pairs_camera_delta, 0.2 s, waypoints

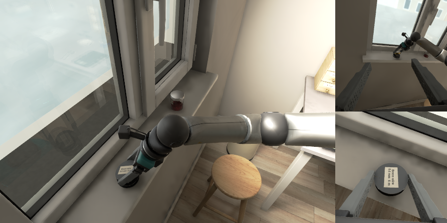R -115 165 587, -55 54 63, 19 -66 73, 65. L 192 301 100, -67 -35 65, 66 -68 32, 80. Camera 571, 2 -74 -67

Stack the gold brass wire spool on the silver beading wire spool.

R: position x=+1 y=+2 z=+4 rotation rx=+1.6 ry=-5.2 rz=+5.7 grip=-5 | L: position x=+0 y=+0 z=+0
